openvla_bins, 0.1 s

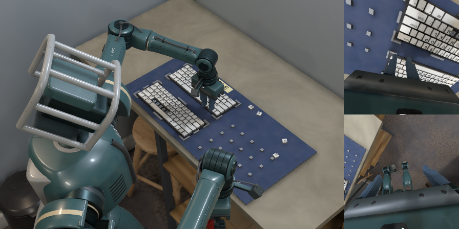R 116 249 1280, 7 69 72, -5 73 -68, 110. L 127 -33 1862, 7 69 72, -71 -47 52, 24. Base. Camera 1395, -7 -69 -72

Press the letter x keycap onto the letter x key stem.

128 128 128 128 128 128 255 151 129 127 128 123 122 56 128 128 128
